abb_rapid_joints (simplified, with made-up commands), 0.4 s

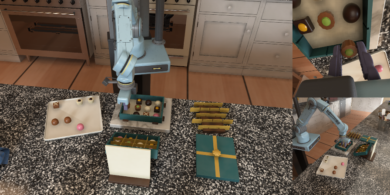R joints 12 38 7 96 -21 53 -91, 593 -72 74, 0 0 -100, 96 -27 0, 26. Torso joints 577. Base. Camera 1369 -103 761, -75 11 -65, 14 99 0
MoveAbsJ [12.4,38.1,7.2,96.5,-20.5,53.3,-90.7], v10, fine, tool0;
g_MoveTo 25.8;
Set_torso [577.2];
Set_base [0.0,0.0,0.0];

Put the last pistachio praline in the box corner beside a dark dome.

MoveAbsJ [12.4,39.7,7.0,96.9,-20.2,50.9,-89.6], v50, fine, tool0;
g_MoveTo 20.0;
Set_base [0.0,-0.2,0.0];
